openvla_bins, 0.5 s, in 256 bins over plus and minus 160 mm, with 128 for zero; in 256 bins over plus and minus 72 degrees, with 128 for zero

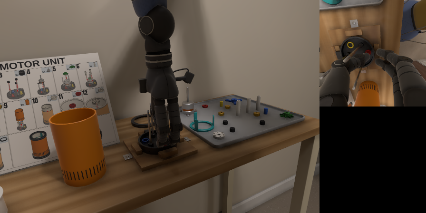R 10 74 533, 6 94 34, 29 31 -91, 15, tips 0 -19 176, 15 19 178, -15 18 178. Base. Camera 307, -7 -94 -32

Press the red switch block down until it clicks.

127 118 125 128 128 128 31 128 127 128 128 128 128 128 128 128 128 128 128
